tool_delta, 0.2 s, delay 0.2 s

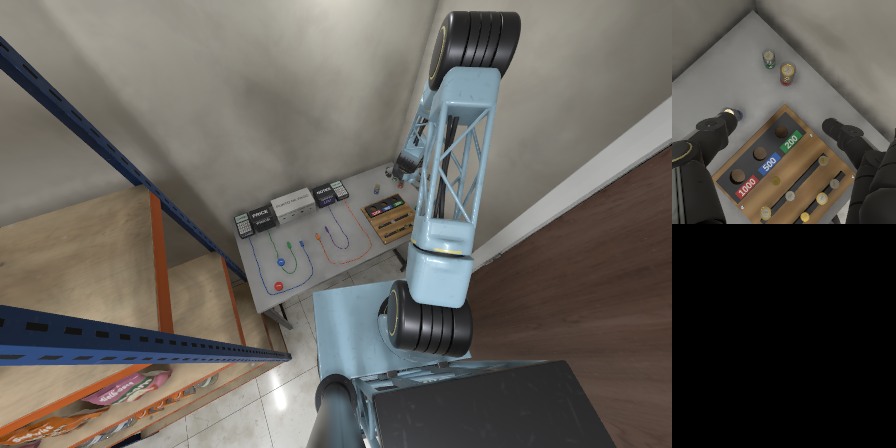R 336 844 787, 18 87 46, 93 -1 -37, 101, tips 0 -68 176, 30 124 157, 0 57 178, -30 124 157. Base. Camera 1826, 0 85 52, 100 0 0

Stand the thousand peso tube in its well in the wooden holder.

R520501534486501520470t500514499i500500500m500481500r500500500 B500500500
